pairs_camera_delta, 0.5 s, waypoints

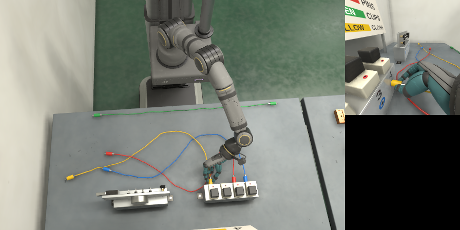R 150 253 1228, -4 93 37, -100 -5 2, 2, tips 14 30 104, 14 51 105, 6 38 53. Base. Camera 1282, 0 -37 -93

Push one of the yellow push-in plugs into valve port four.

position x=+0 y=+0 z=+0 rotation rx=+0.0 ry=+0.1 rz=+0.2 grip=+7 thumb thumb_x=+0 thumb_y=-6 thumb_z=+0 index index_x=+0 index_y=+6 index_z=+0 middle middle_x=+0 middle_y=+0 middle_z=+0 | base forward=+0 left=+0 turn_left=+0.0
